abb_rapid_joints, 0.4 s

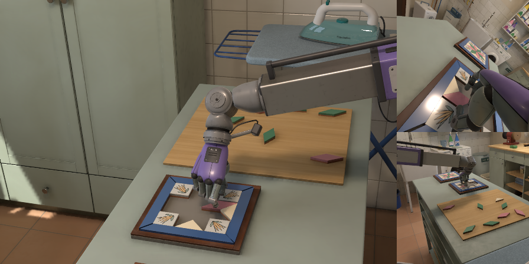R joints -11 75 223 39 -75 -95, 693 237 27, -1 1 -100, -9 100 1, 19, tips 17 21 105, 17 75 105, 6 36 86, -8 30 77, -18 32 69. Torso joints 706. Base. Camera 285 1260 814, 35 -80 -48, -92 -38 -4
MoveAbsJ [-10.6,75.3,223.1,38.7,-75.5,-94.6], vmax, fine, tool0;
g_MoveTo 19.3;
Set_thumb [16.6,21.1,104.9];
Set_index [16.6,74.7,105.3];
Set_middle [6.2,36.0,85.9];
Set_ring [-8.4,30.3,77.1];
Set_little [-18.0,31.7,69.4];
Set_torso [706.5];
Set_base [0.0,0.0,0.0];

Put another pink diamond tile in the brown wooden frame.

MoveAbsJ [-7.2,75.7,180.3,38.4,-76.7,-95.4], vmax, fine, tool0;
g_MoveTo 20.8;
Set_thumb [16.6,20.1,105.9];
Set_index [16.5,75.1,105.3];
Set_middle [6.1,36.4,86.5];
Set_ring [-8.3,30.6,77.4];
Set_little [-17.4,32.0,70.2];
Set_base [0.0,0.2,0.0];
